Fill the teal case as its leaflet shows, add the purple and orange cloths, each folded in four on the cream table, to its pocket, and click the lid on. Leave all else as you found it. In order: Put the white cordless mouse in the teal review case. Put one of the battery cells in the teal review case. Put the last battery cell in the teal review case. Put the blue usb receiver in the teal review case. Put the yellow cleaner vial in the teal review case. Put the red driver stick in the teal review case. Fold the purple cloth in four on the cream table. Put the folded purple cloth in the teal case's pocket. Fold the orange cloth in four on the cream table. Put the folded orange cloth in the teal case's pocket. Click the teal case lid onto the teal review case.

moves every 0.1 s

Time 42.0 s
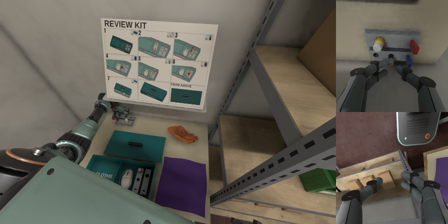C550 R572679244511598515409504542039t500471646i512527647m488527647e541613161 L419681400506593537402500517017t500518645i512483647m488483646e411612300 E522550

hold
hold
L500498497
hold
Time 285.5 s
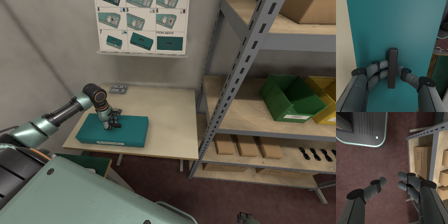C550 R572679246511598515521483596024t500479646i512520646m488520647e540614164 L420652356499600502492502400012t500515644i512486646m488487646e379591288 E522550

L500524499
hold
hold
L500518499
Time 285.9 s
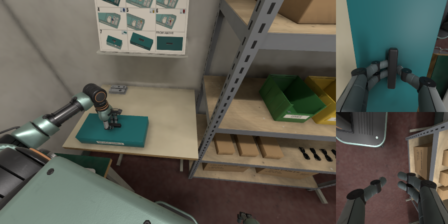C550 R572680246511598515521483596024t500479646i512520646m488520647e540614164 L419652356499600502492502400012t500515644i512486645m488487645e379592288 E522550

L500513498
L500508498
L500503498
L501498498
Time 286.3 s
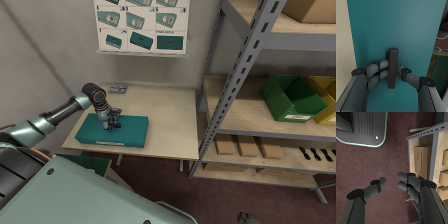C550 R573679245512598514521484596024t500479646i512520646m488520647e540613162 L420651354500600501492501400012t500516644i512487646m488487646e378589286 E522550

L501494498
L501493498
hold
hold
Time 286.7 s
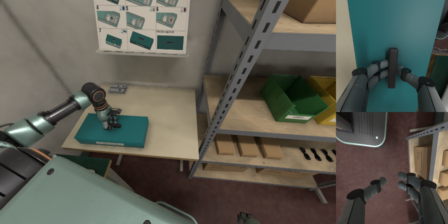C550 R573679244512598514521484596024t500479646i512520646m488520647e541613161 L420651353500600500492500400012t500516644i512487646m488487646e378588286 E522550

L501495499
hold
hold
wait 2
L501498498
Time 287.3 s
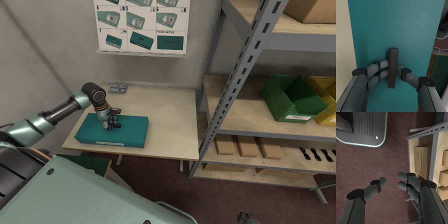C550 R573679244512598514521484596024t500479646i512520646m488520647e541613161 L420651353500600500492500400012t500516645i512487646m488487646e378588286 E522550

L501499498
L501499498
hold
hold
hold
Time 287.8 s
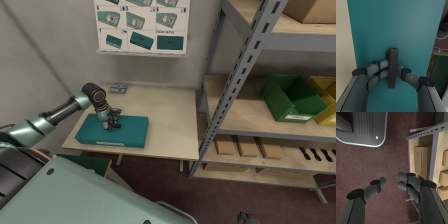C550 R573679245512598514521484596024t500479646i512520646m488520647e541613161 L420651353500600501492501400012t500516644i512487646m488487646e378589286 E522550

L501499499t500486494i500511496m500511496
Lt500500501i500501500m500501500
Lt500501500i500498500m500499500
Lt500502500i500497500m500497500
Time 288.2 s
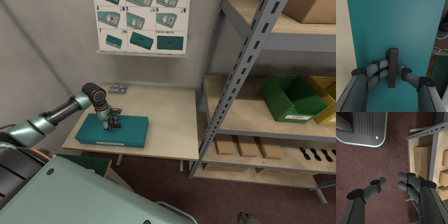C550 R573679245512598514521484596024t500479646i512520646m488520647e540614162 L420651354500600500492500400016t500518645i512485647m488485647e378589286 E522550

Lt500503499i500497499m500497499
Lt500508500i500490500m500491500
Lt500512500i500487500m500488500
L500499499t500509500i500490500
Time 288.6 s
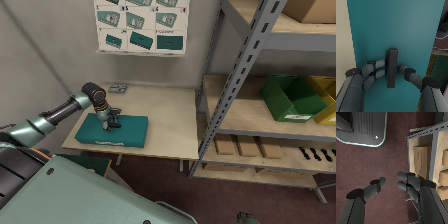C550 R573679245512598514521484596024t500479646i512520646m488520647e540614162 L420651353500600500492500400030t500525645i512477646m488478646e378589286 E522550

Li500493500
Lt500501500i500498500
hold
hold
L500493499
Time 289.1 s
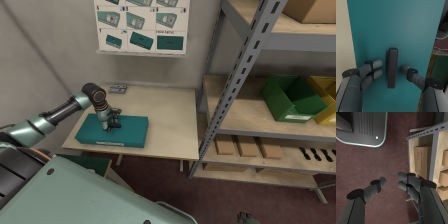C550 R573679245512598514521484596024t500479646i512520646m488520647e540613162 L420651353500600500492500400040t500529645i512472646m488472646e378589286 E522550

L500482500501500499500
L499471505502500500500
L498462512502500501500
L496458521503500501500
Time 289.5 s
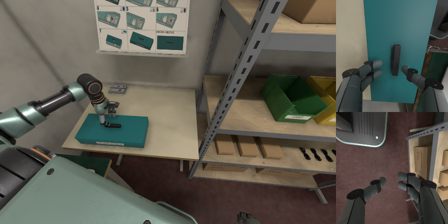C550 R573679245512598514521484596024t500479646i512520646m488520647e540614162 L419639357500600503492503400040t500529645i512472646m488472646e375579289 E522550

L494456529505500501500
L494463528507500500500
L495471521508500498500
L496481512506500498500
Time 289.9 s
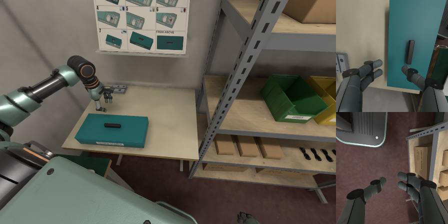C550 R573679245512598514521484596024t500479646i512520646m488520647e540613161 L417625368501599512492512401040t500529645i512472646m488472646e375573293 E522550

L498491505
L501497501
L501499499501500500500
L501499499
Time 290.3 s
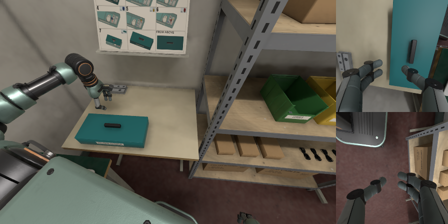C550 R573679245512598514521484596024t500479646i512520646m488520647e540613161 L417624369502599514492514401040t500529645i512472646m488472646e374569293 E522550

hold
hold
hold
hold
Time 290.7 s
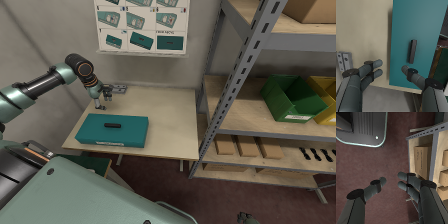C550 R573679245512598514521484596024t500479646i512520646m488520647e540613162 L417624369501599514492514401040t500529645i512472646m488472646e373568293 E522550

hold
hold
hold
hold
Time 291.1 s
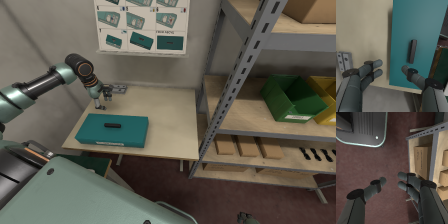C550 R573679245512598514521484596024t500479646i512520646m488520647e540613162 L417624369501599514492514401040t500529645i512472646m488472646e373568293 E522550

done
